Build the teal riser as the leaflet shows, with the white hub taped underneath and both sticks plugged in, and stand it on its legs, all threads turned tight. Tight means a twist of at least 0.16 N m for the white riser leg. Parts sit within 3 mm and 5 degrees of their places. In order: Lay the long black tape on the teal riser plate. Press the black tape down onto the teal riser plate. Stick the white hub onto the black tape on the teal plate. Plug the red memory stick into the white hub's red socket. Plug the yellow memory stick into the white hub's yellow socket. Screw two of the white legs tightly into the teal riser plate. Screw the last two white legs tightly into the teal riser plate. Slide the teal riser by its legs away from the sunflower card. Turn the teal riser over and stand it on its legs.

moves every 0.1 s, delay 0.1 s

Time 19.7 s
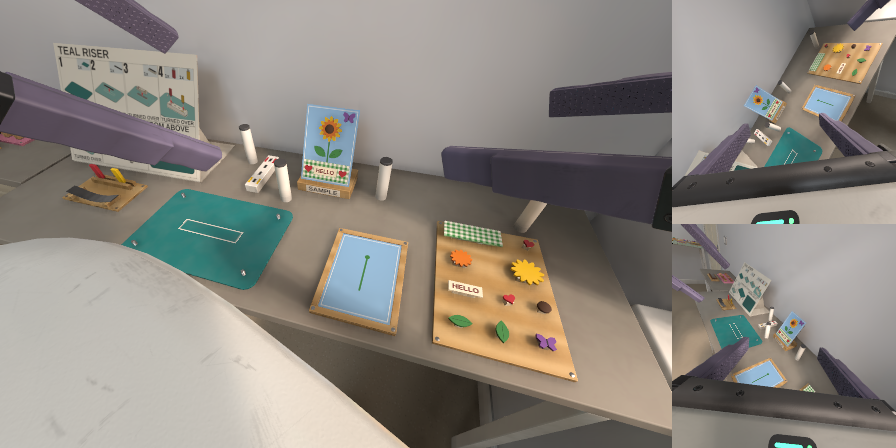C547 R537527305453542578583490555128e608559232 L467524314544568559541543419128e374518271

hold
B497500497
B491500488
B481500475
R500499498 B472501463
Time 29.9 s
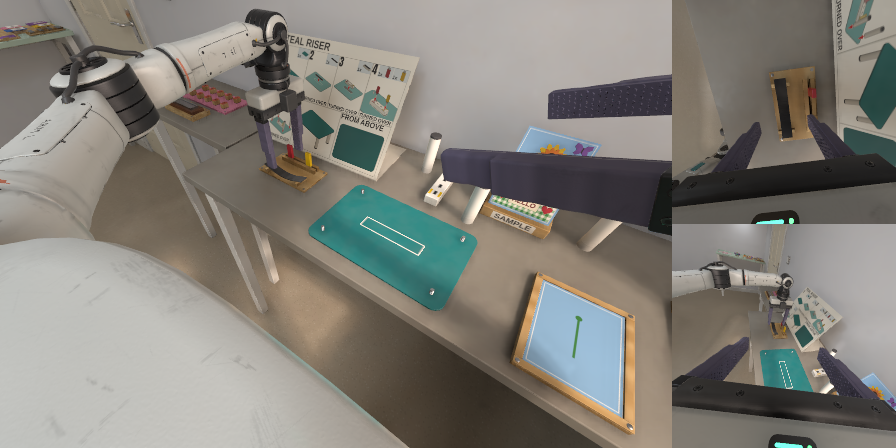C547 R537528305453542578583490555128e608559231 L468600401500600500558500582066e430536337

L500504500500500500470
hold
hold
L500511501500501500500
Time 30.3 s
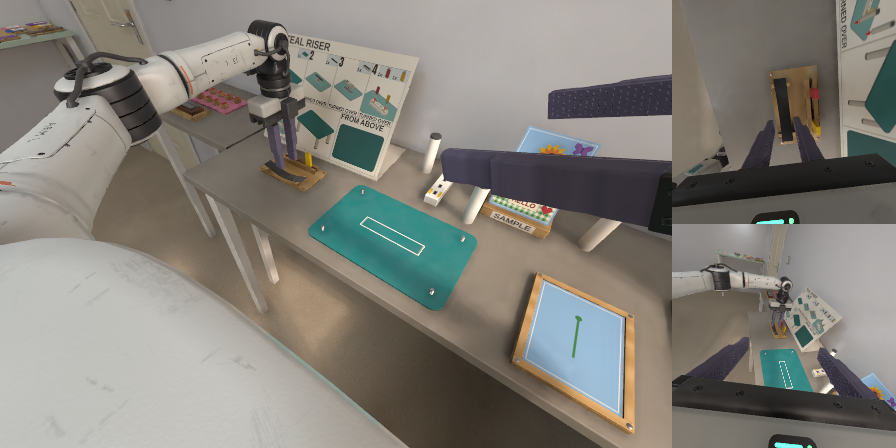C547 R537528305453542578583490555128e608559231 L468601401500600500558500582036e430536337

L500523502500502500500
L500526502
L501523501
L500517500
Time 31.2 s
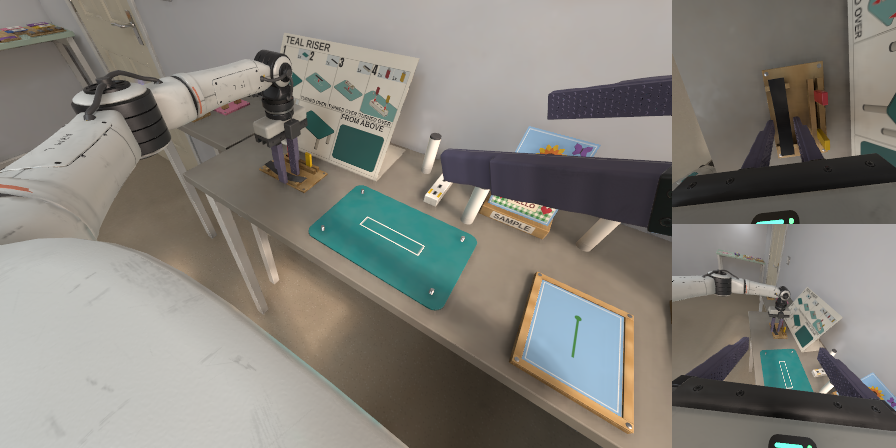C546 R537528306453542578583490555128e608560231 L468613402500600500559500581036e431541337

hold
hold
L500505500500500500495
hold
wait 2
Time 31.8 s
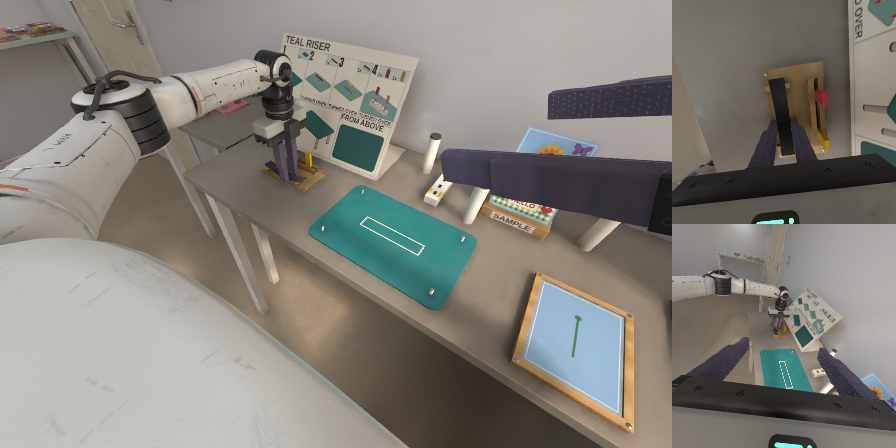C546 R537528306453542578583490555128e608560231 L468613402500600500559500581025e431541337

L500489500
L500472500
L502451499
L506445494
L516466486
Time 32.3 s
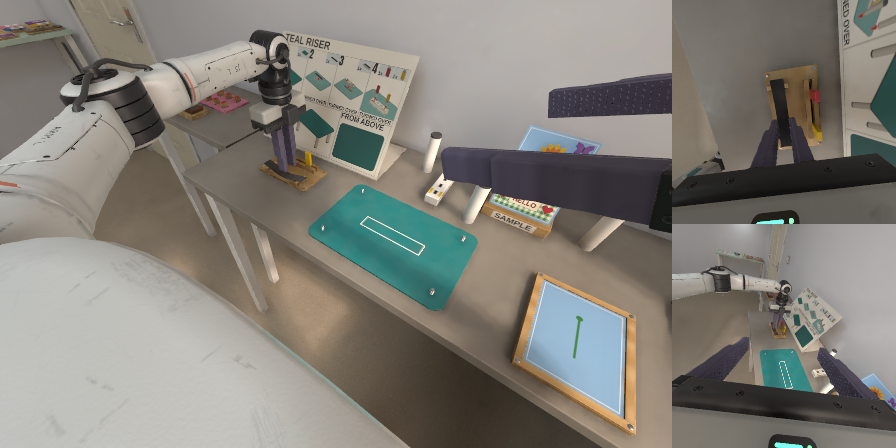C546 R537527306453542578583490555128e608559232 L469599401501600500559499581020e430535337

L515488489
L506498495
hold
hold
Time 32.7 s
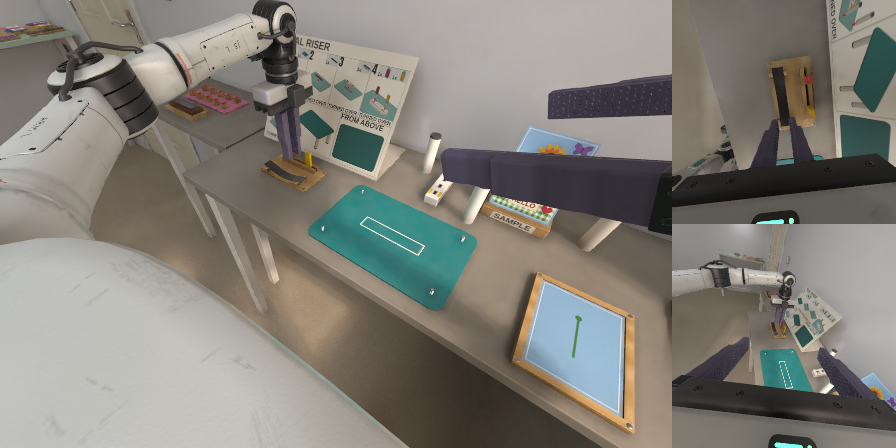C547 R537528305453542578583490555128e608560231 L473593397500600500559500581020e430534337

L500500500500500500516
hold
hold
hold
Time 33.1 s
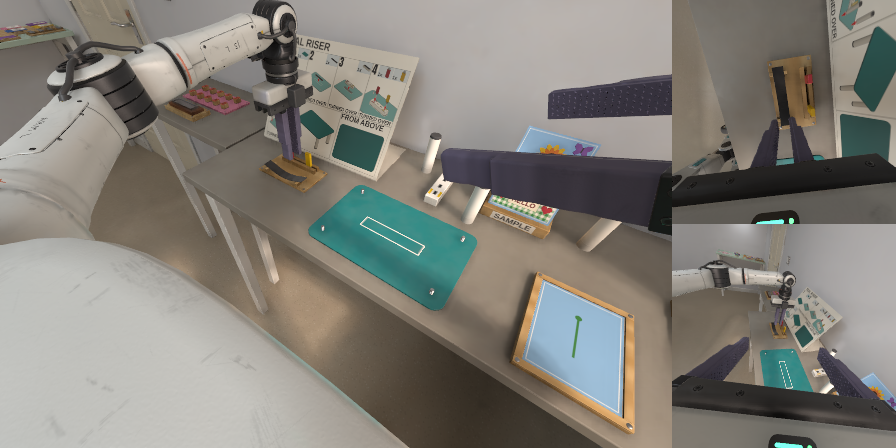C547 R537528305453542578583490555128e608559231 L473593397500600500559500581036e430534337

hold
hold
L493509506
L486518511
L484522513
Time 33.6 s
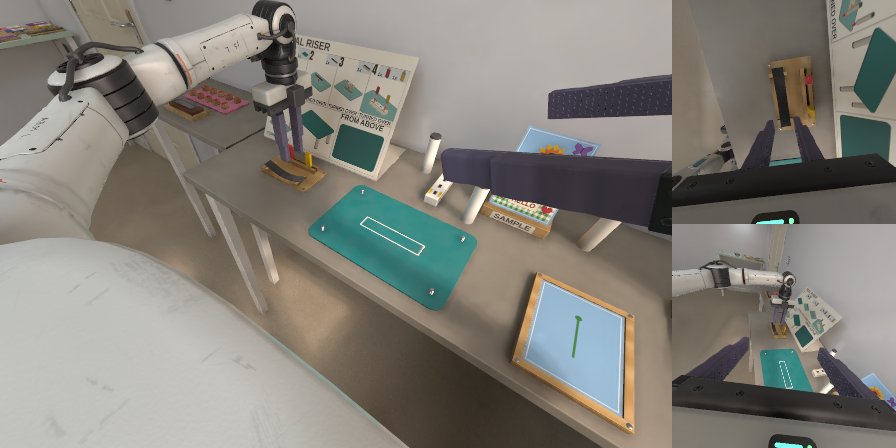C547 R537528305453542578583490555128e608560231 L472594398500600500559500581036e430534337

L485523512500499500500
L490523508
L495523504
L498522501
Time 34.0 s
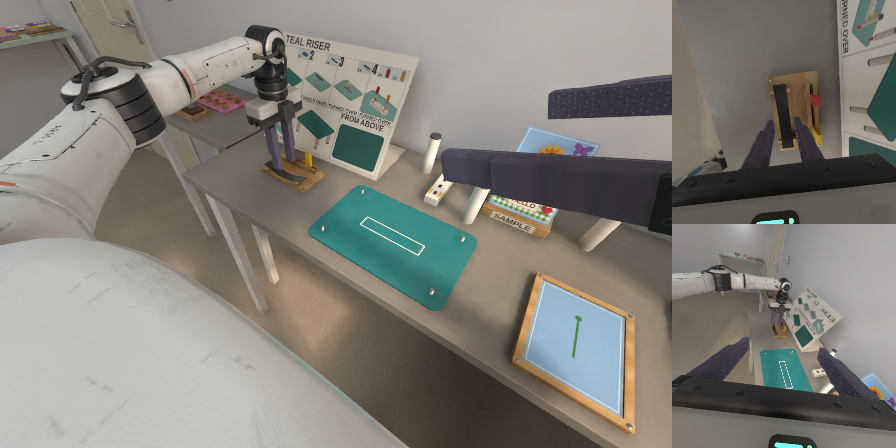C547 R537528305453542578583490555128e608559231 L466604403500600500558500581036e431538337

L500519500
L500514500
L500509500
L500505500
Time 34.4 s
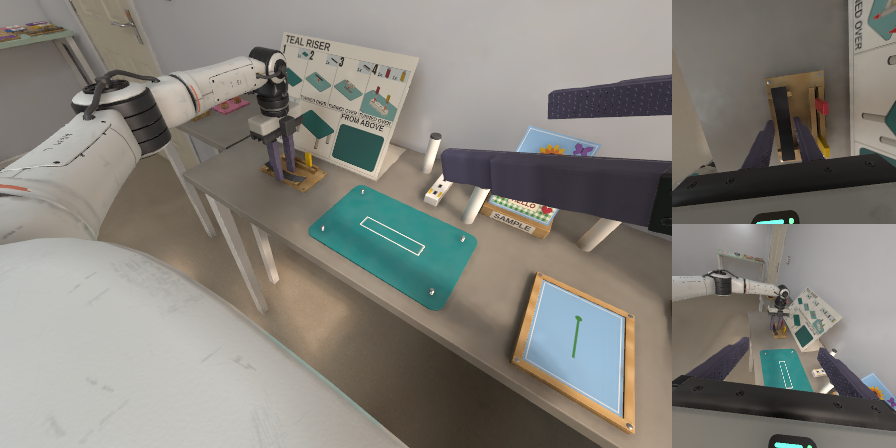C547 R537528305453542578583490555128e608559231 L466613403500600500558500581036e431541337

L500505500500500500464
hold
hold
hold
hold
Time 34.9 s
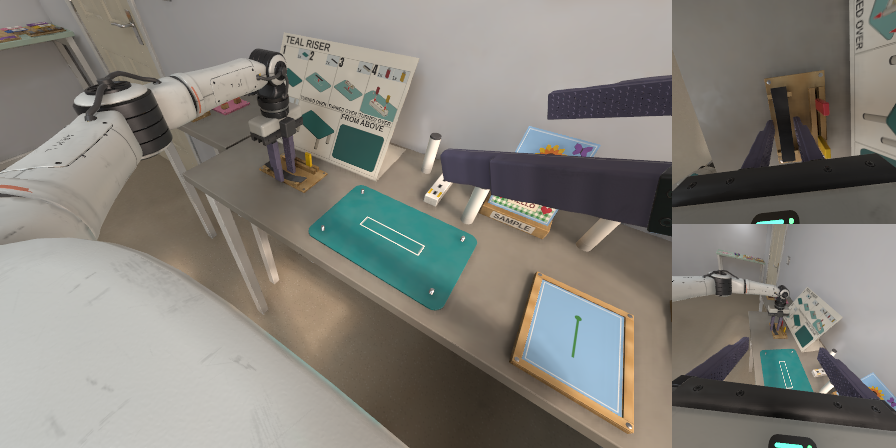C546 R537528306453542578583490555128e608560231 L466613404500600500559500581024e432541337

hold
hold
hold
hold
hold
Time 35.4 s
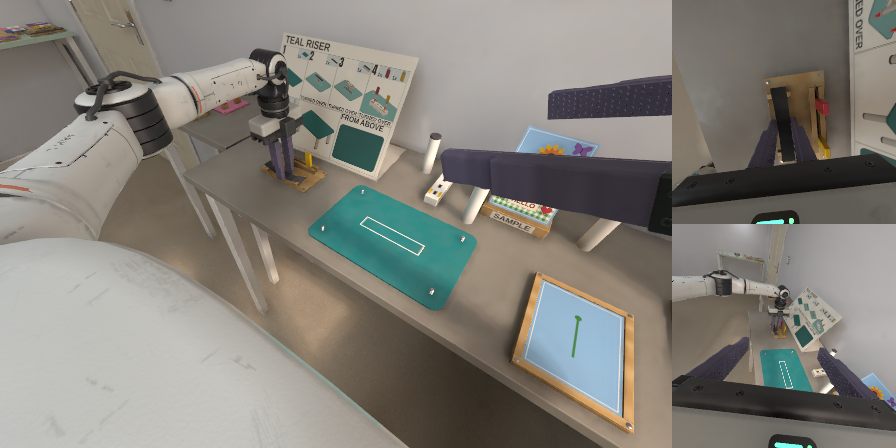C546 R537528306453542578583490555128e608560231 L466613404500600500559500581025e432541337

L500501500
L500497500
L500495500499500498500
L500494500497500495500
L500496499496500494500
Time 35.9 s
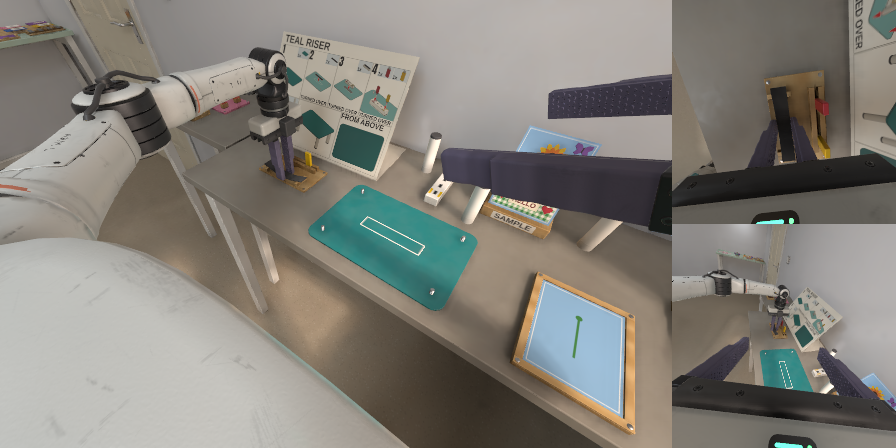C547 R537528305453542578583490555128e608559231 L466612403502600499559500581025e431541337

L500499500496500495500
L500500500497500497500
hold
hold
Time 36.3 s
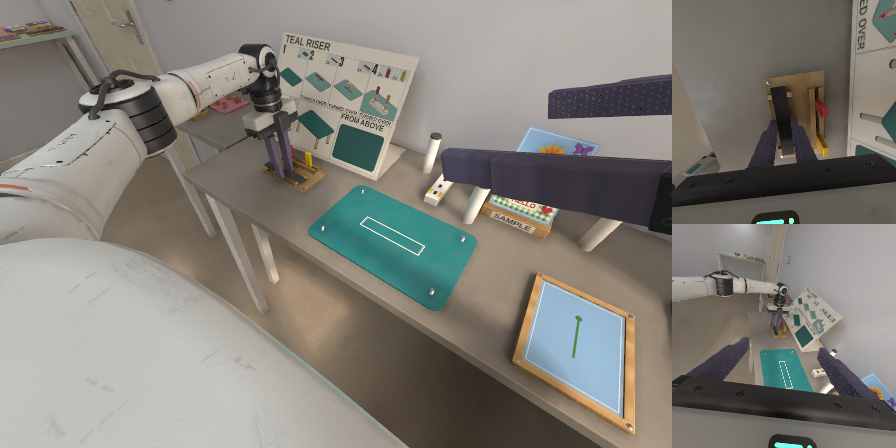C547 R537528305453542578583490555128e608559231 L466611403509599494559500581025e433541337

hold
hold
hold
L500498500502500502500
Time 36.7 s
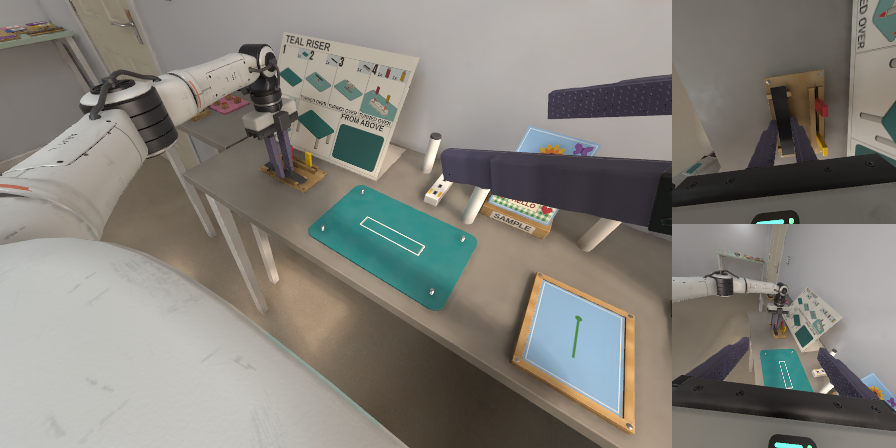C547 R537528305453542578583490555128e608560231 L466611403509599494559500581025e433541337

L500496500504500505500
L500495500504500506500
L500496500503500505500
L500498500502500503500
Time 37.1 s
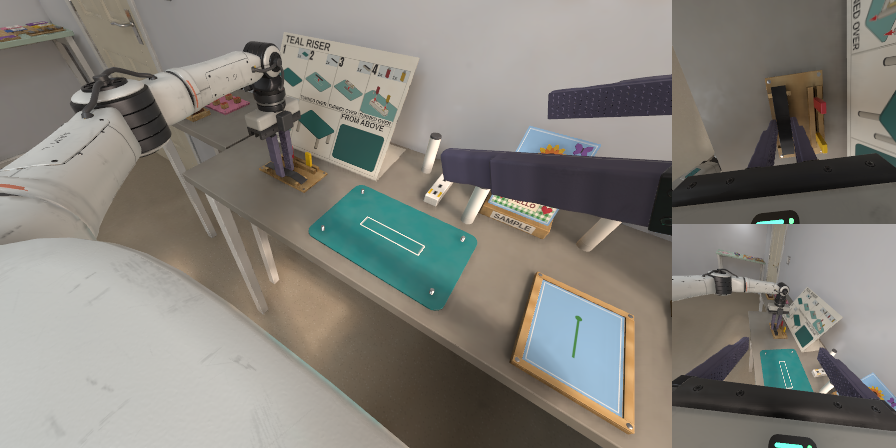C547 R537528305453542578583490555128e608560231 L466609403502600499559500581025e431540337

hold
hold
L500484500
L500468500
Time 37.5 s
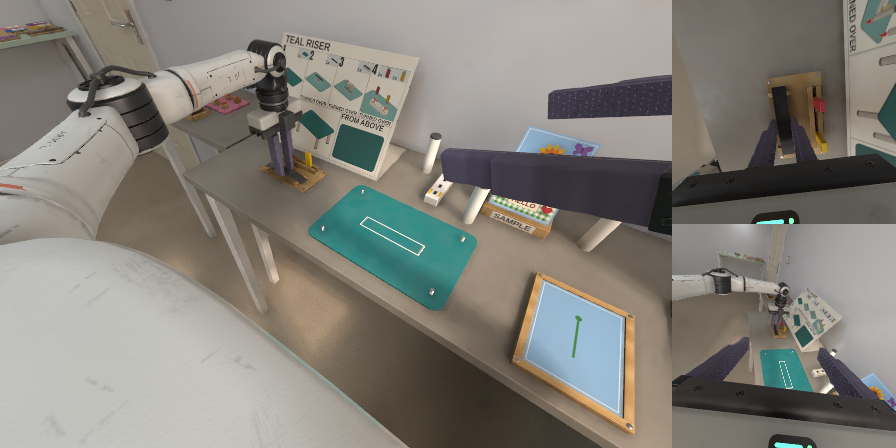C547 R537528305453542578583490555128e608559231 L466608403500600500559500581025e430539337

L501457498
L506456494
L520471484
L534490473
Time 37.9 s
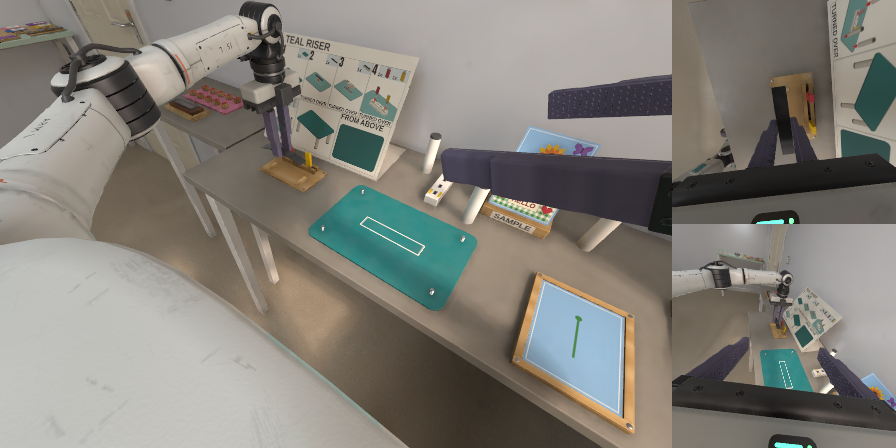C547 R537528305453542578583490555128e608560231 L468590401500600501559499581025e430533337

L540500468
L541502467
L542502466
L541502467
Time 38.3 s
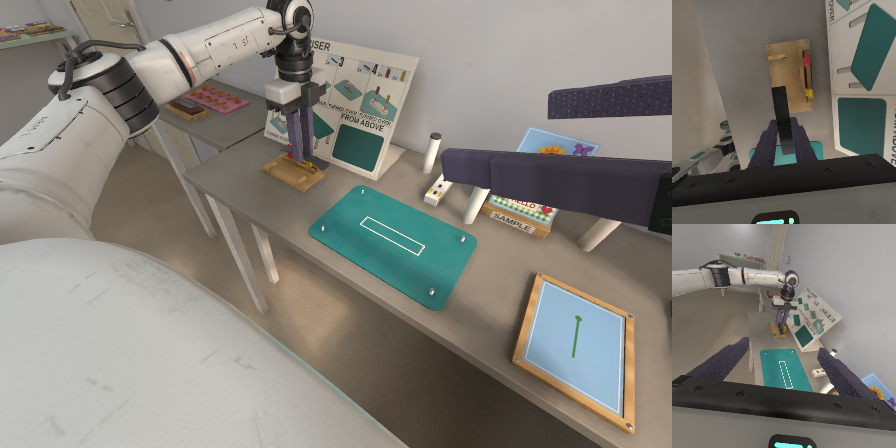C547 R537528305453542578583490555128e608560231 L483590389500600501559499581025e430534337

Re500499500 L540502467e514498503
L541502467
L541501467
L541502467
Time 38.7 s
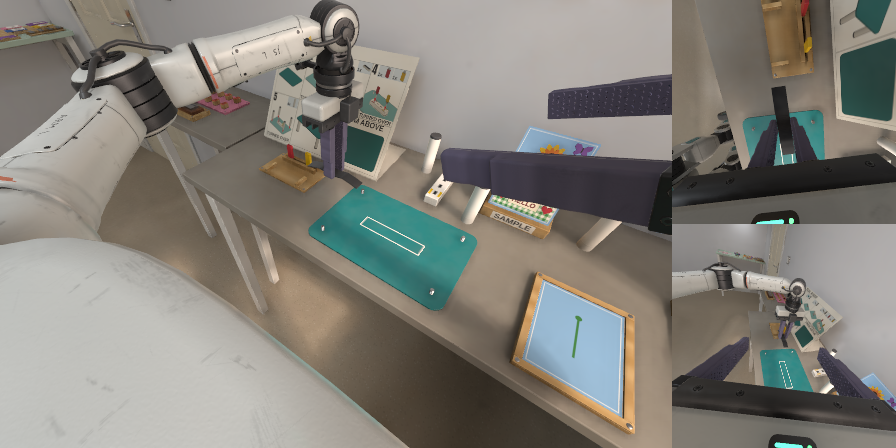C547 R537528305453542578583490555128e608559231 L504591373500600501559500581025e439534339

L541502468
L541502468
L540502468
L536504470500501500500
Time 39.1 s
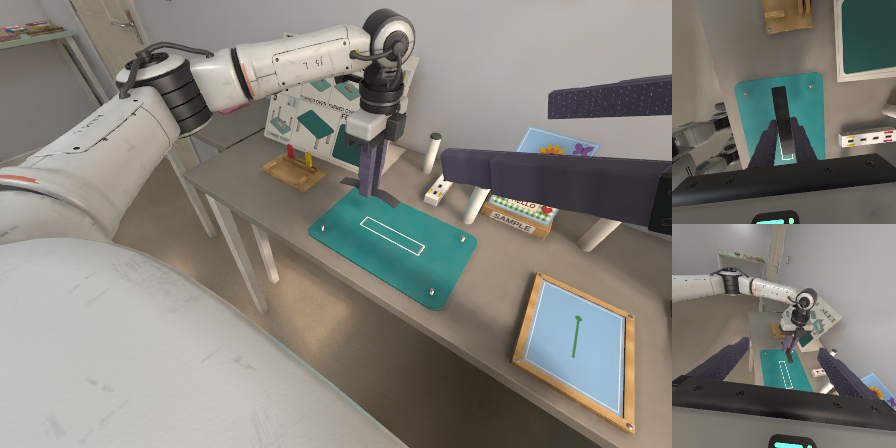C547 R537528305453542578583490555128e608559231 L522591358500600500559500581025e452534339

L524513481
L511521492
L502515498
L500505500
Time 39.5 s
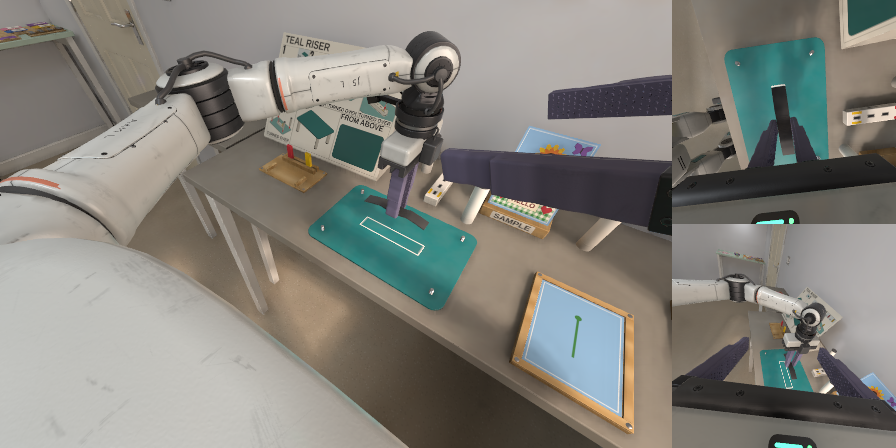C547 R537528305453542578583490555128e608559231 L531597351499600500559500581025e458537339

hold
hold
hold
L500509498
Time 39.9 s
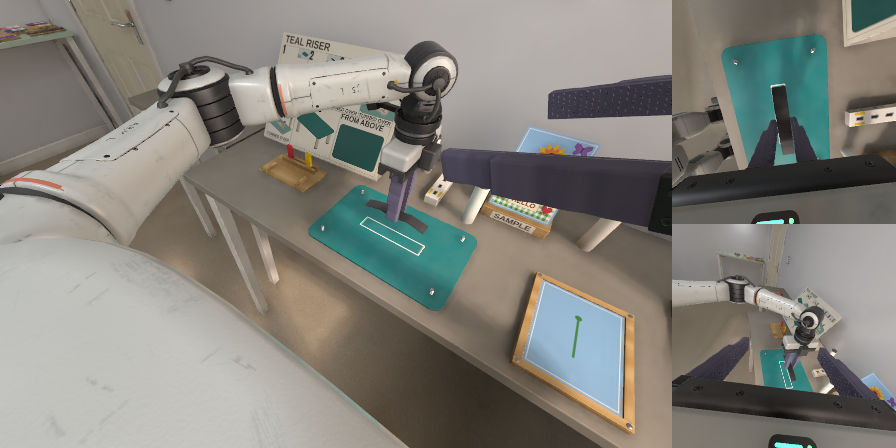C547 R537528305453542578583490555128e608559231 L531598351500600500559500580025e458537339

L500518497500501500500
L500520498
L500517499
L500516499
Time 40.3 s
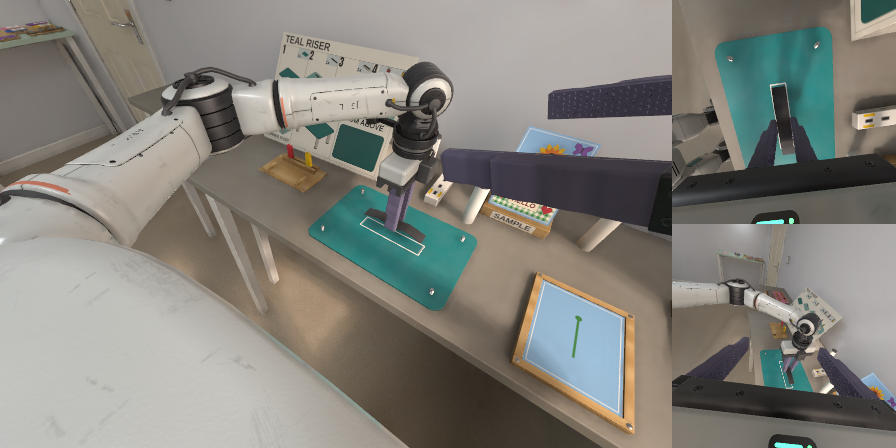C547 R537528305453542578583490555128e608559231 L531605350500600500560500580025e458540338

L500516500
L500516500
L500515500500500499510
L500509500500500499509
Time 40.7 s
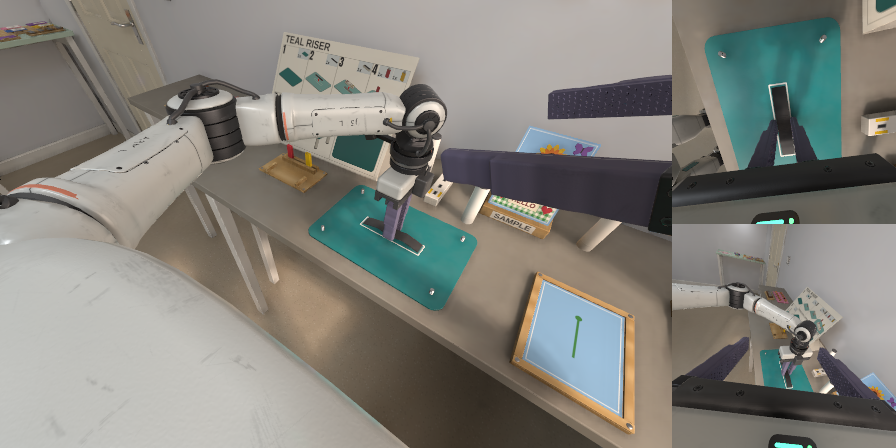C547 R537528305453542578583490555128e608559231 L531613350500600500560500580025e457544338

hold
L500502501
hold
hold
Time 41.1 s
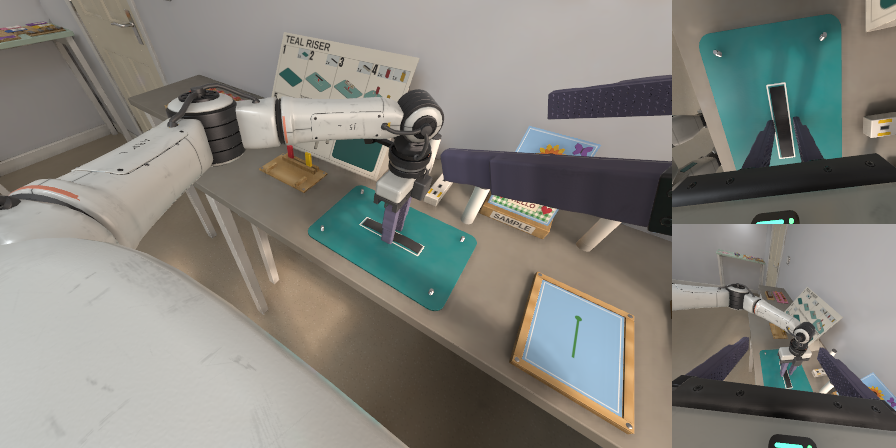C547 R537528305453542578583490555128e608559231 L531613350500600500560500580034e457544338

L500502500
hold
hold
L500497500
L500493500500500500478
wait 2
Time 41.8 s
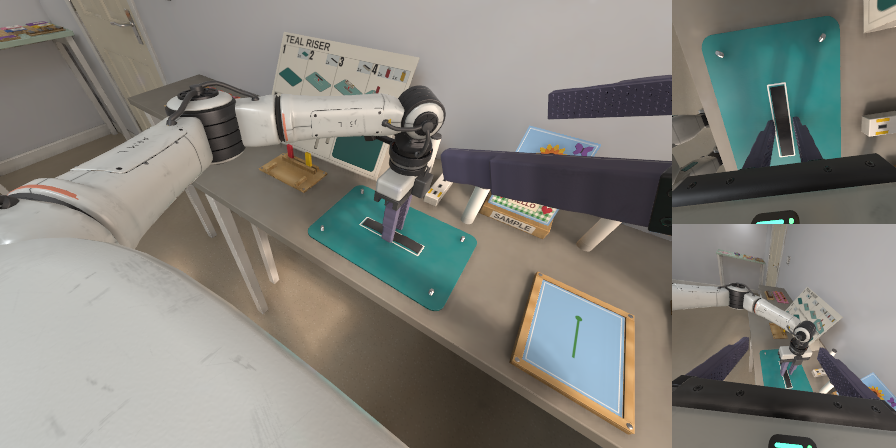C547 R537528305453542578583490555128e608559231 L531611350500600500560500580034e457544338

hold
hold
hold
hold
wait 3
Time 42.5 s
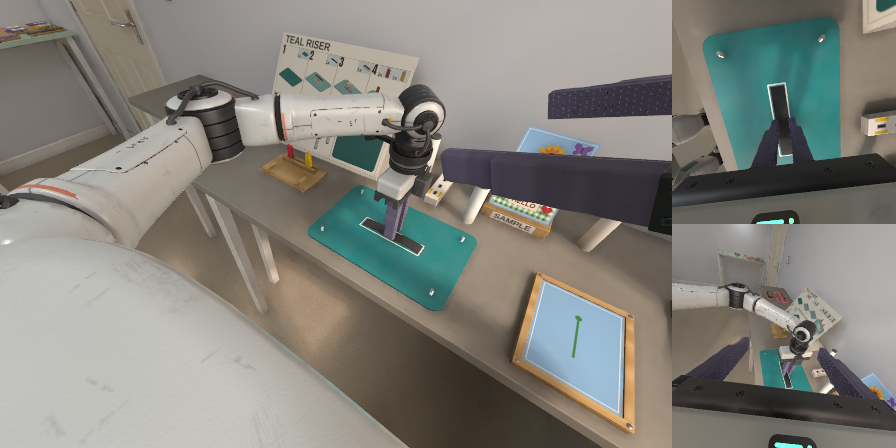C547 R537528305453542578583490555128e608559231 L531611350500600500560500580012e457544338

hold
L500502500
L500505500
L500507500
L500506500
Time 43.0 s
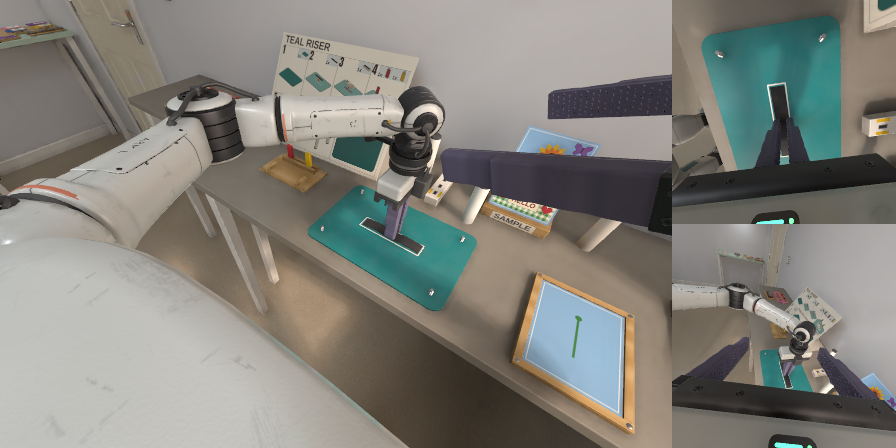C547 R537528305453542578583490555128e608559231 L531612350500600500560500580012e457544338

L500507500
L500509500
hold
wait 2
L499493500
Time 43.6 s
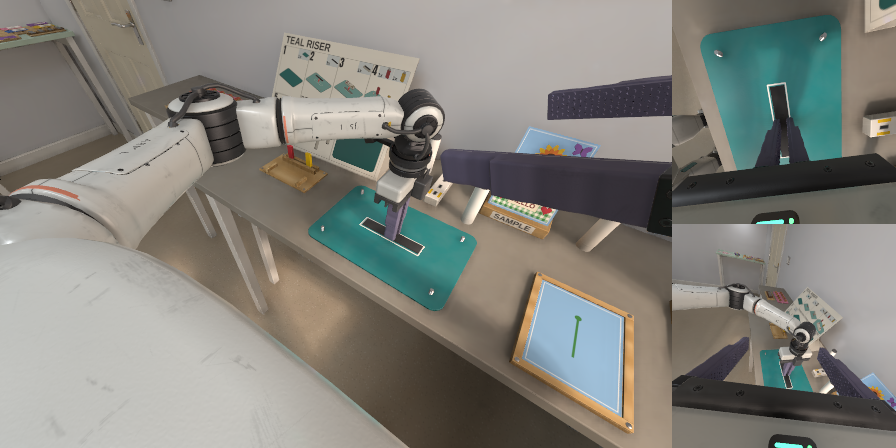C546 R537528306453542578583490555128e608560231 L532613350500600500560500580012e457544338

L501478501500502500540
L507471508504509498540
L514476515507517497540
L520484522509524497540
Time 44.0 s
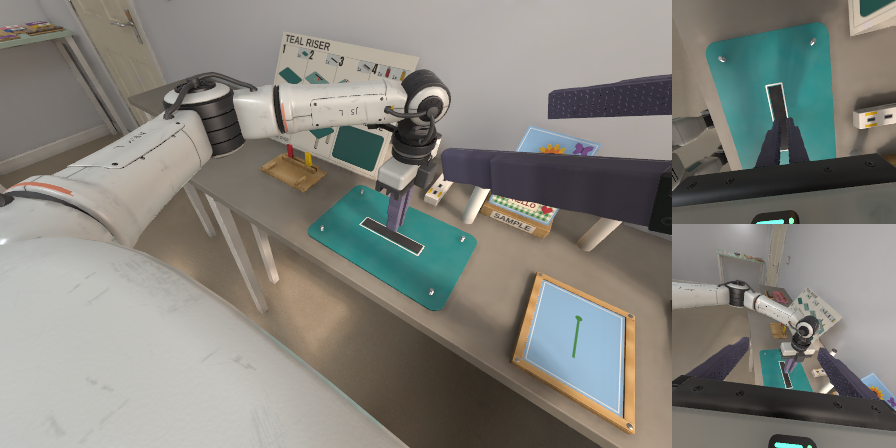C547 R537528305453542578583490555128e608559231 L533605351501600502565497576012e458541338

L523490526511529497540
L525493527512531497525
L525492528513531497500
L525492527515530498500
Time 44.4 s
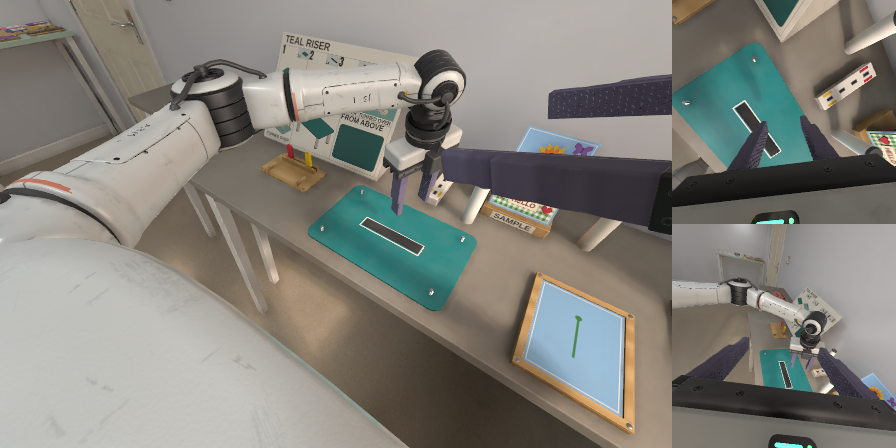C547 R537528305453542578583490555128e608559231 L542600362509598516590485542060e462538338

L525493527516530500500e509492499
L525492527516530501500
L525491527517529502500
L524491527518528503500
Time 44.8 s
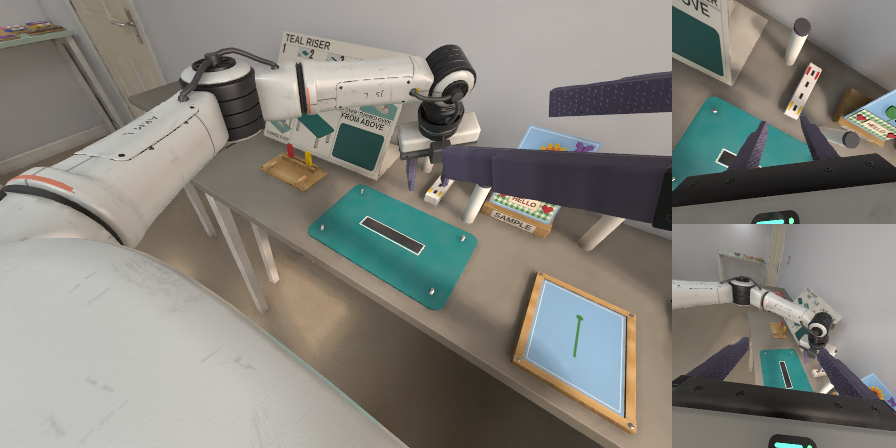C547 R537527305453542578583490555128e608559231 L553596374521593531598481493060e466534337

L524492526518527504500
L522494523516524504500
L518499519514519504500
L510512511509512502500
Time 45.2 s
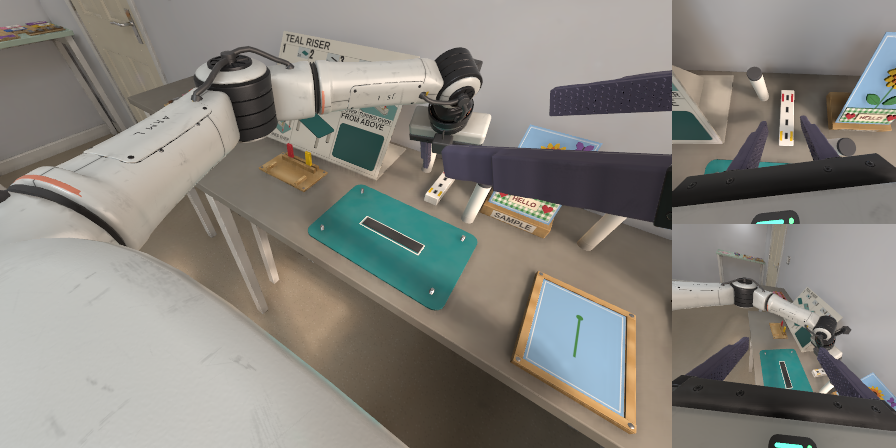C547 R537527305453542578583490555128e608559231 L565592387531584544585496448060e472534336

L504522504
L500516502501501500500
L500506500
hold
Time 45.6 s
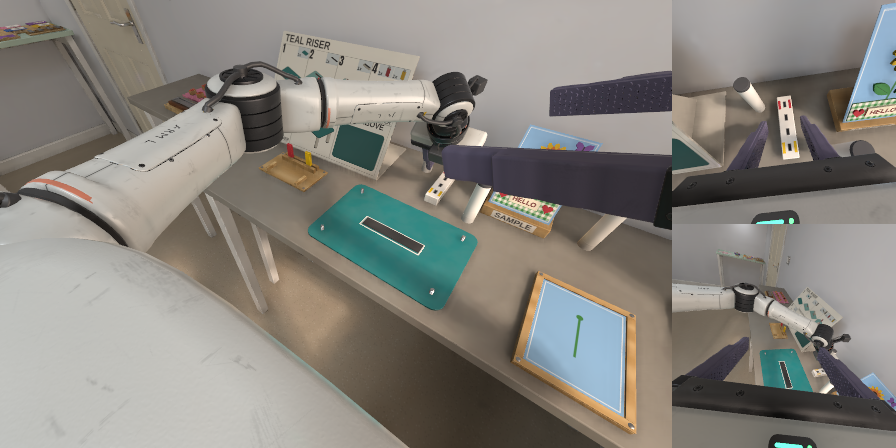C547 R537527305453542578583490555128e608559231 L567598389533582547581501441060e472537335

hold
hold
L501512498
L502525496500501500500
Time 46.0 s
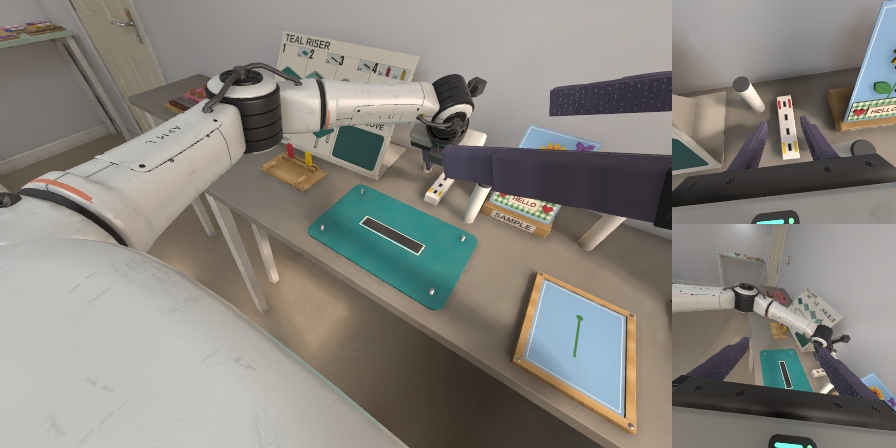C547 R537527305453542578583490555128e608559231 L567600389533582547581500441060e473539336

L501530497
L500525500
L500515500
hold
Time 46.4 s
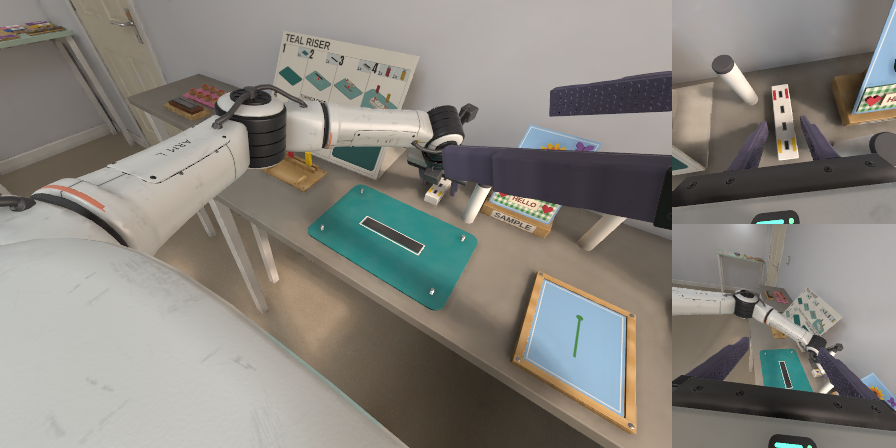C547 R537527305453542578583490555128e608559231 L567611388534582546581500441060e473544335

hold
L500500499500500500460
L500500500500500500460
L500500500500500500460
L500500500
hold
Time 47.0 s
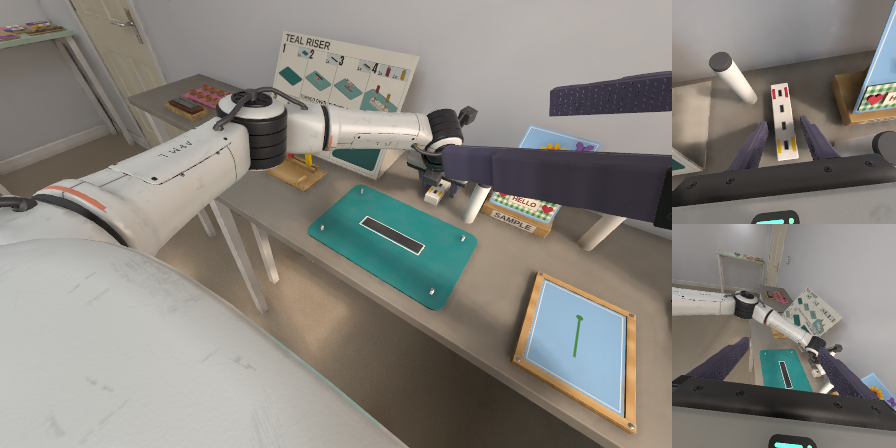C547 R537527305453542578583490555128e608559231 L567611388534582546581500441050e473544335

L500500500500500500461
hold
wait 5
L500484500
L498471499499498500500
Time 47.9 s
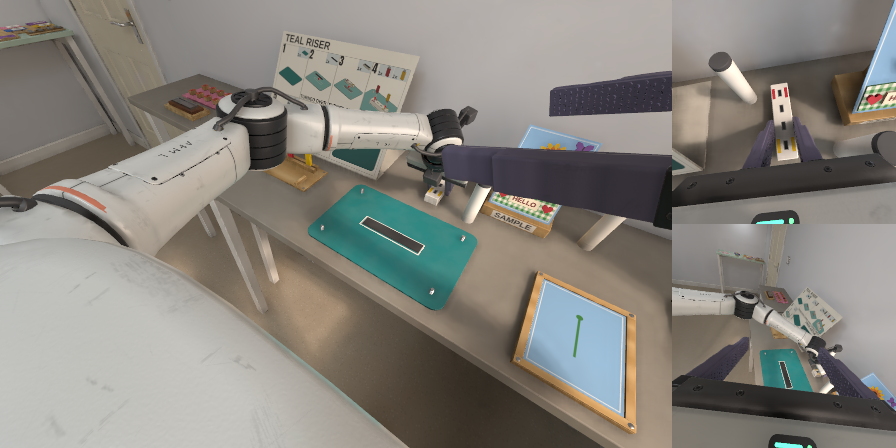C547 R537527305453542578583490555128e608559231 L567611388534582547581500441033e473544335

L492473492497490500500
L486484484495482501500
L481492479493475502500
L478498474491471502500
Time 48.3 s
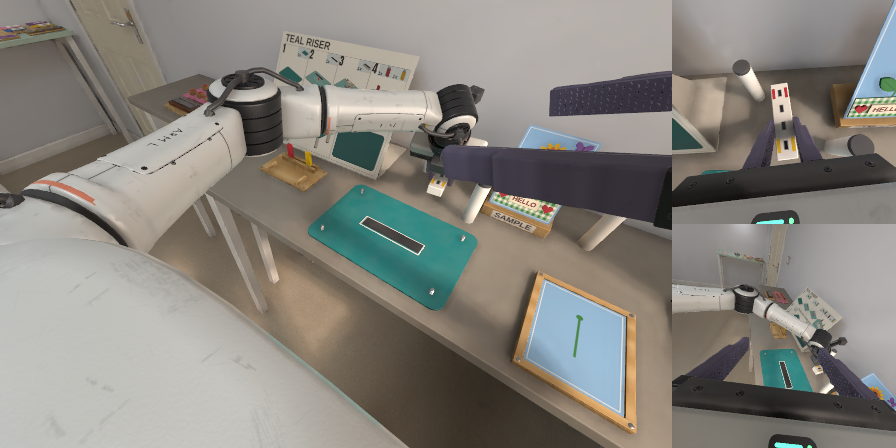C547 R537527305453542578583490555128e608559231 L562600383524585548591498458033e474537335

L476500472492469502500
L476499472495469503500
L476499472497468503500e515494495
L476499472499468503500
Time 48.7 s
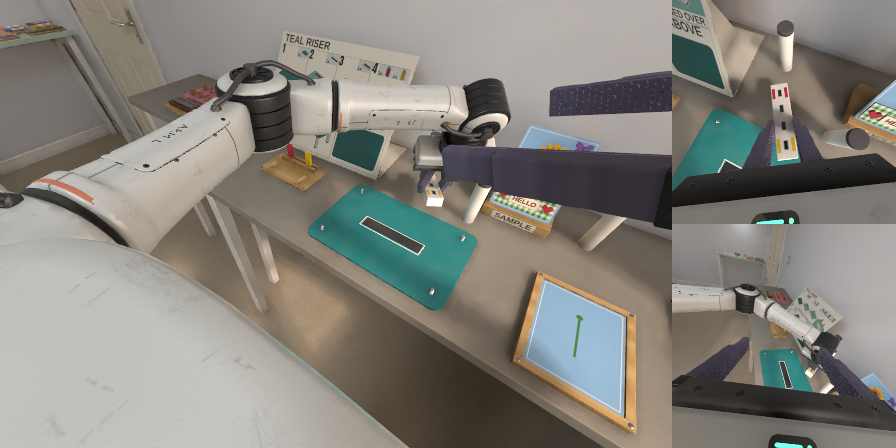C547 R537527305453542578583490555128e608559231 L552600371500590545600499503033e478535334

L476498472501468504500
L476498472502468504500
L476499472505468504500e517495492
Re500498497 L477498473507470504500e516485491
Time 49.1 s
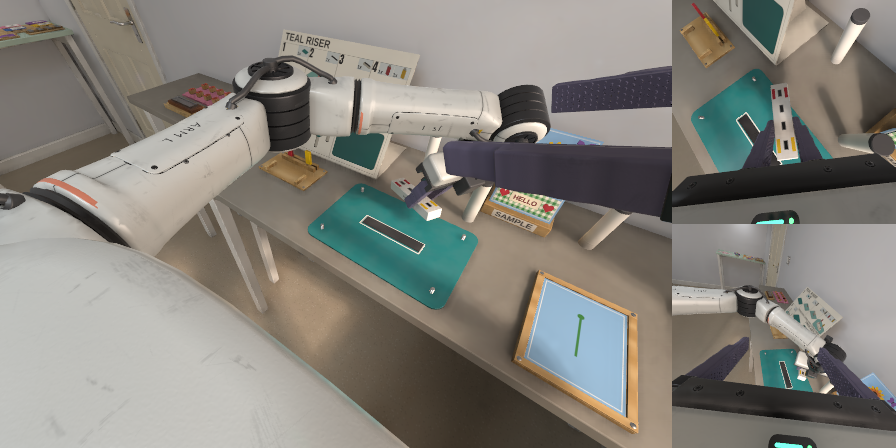C547 R537526305453542578583490555128e608558231 L542599359475588540587502550033e485534331

L480497476507474504500e516482491
L483501480505479503500e514486492
L490511488503486502500e509495494
L496520494501494501500e509502495
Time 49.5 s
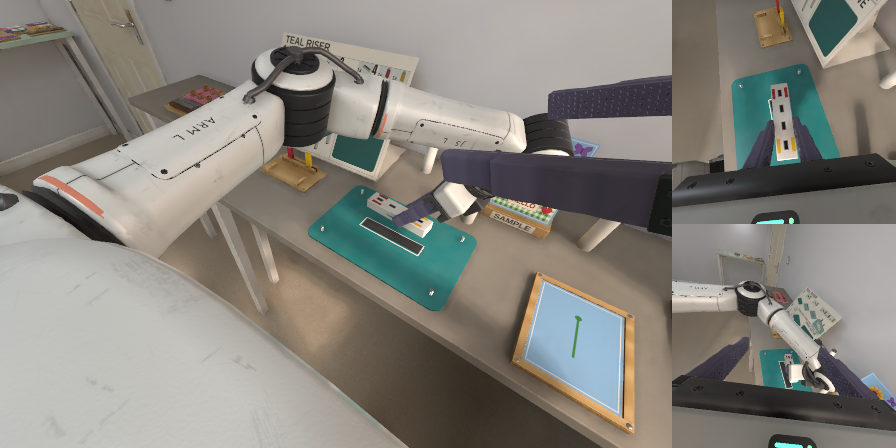C547 R537527305453542578583490555128e608559231 L533600349456582536563500578033e490529327

L499515498e503502498
L500505500500500500500e499501500
hold
hold
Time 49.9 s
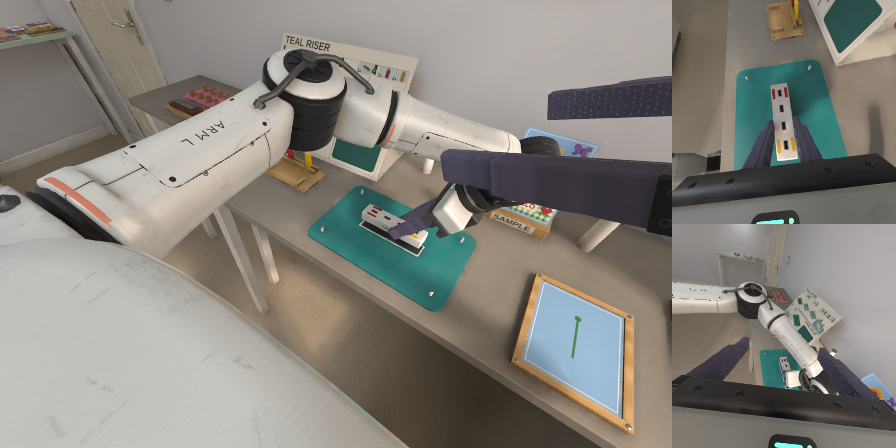C547 R537528305453542578583490555128e608560231 L533605348454582535560500580033e491531327

hold
hold
L500504499
L500508499
L500509500
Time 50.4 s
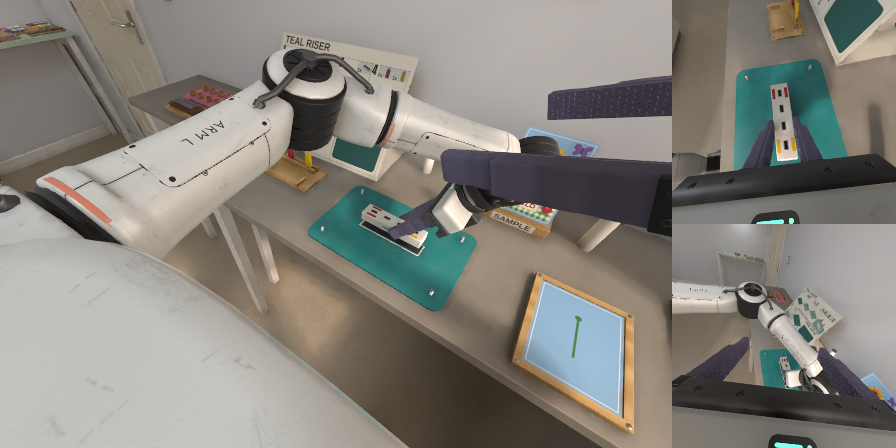C547 R537528305453542578583490555128e608559231 L533606348454582535560500580033e491531327

L501508501
L501506500
L500504500
L500504500
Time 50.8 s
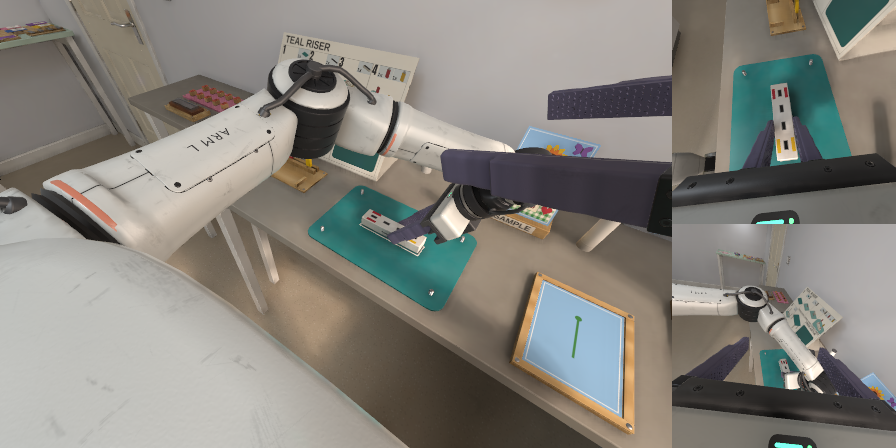C547 R537528305453542578583490555128e608559231 L533610348454582535561500580033e492533326

L499504500
L500505500
L500507500
L500509500
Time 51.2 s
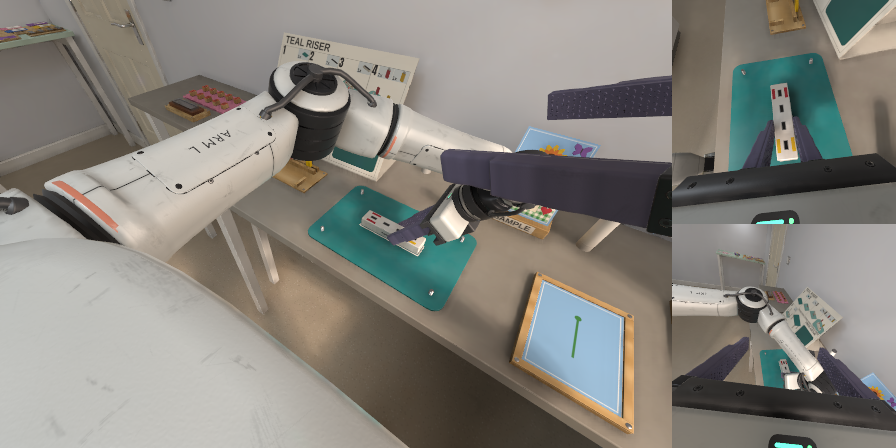C546 R537528306453542578583490555128e608560231 L533610348454582535561500580033e492533326

L499510500
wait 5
L500507500
L500504500
L499502500
